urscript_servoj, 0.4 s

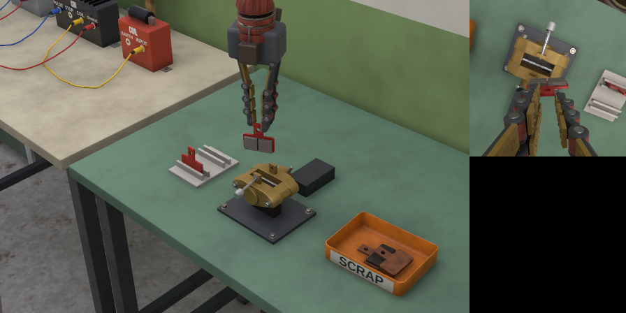R joints 7 28 21 72 1 58 127, 712 -79 1048, 1 1 -100, -72 70 0, 17. Torso joints 264. Camera 230 -1146 1752, 31 77 -56, 92 -40 -4
servoj([0.1216, 0.4869, 0.3698, 1.2549, 0.0153, 1.0164, 2.2119])
rq_move(222)
set_torso([0.264])

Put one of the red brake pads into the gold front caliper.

servoj([0.1557, 0.5274, 0.3687, 1.2251, 0.0072, 1.0096, 2.5991])
rq_move(254)
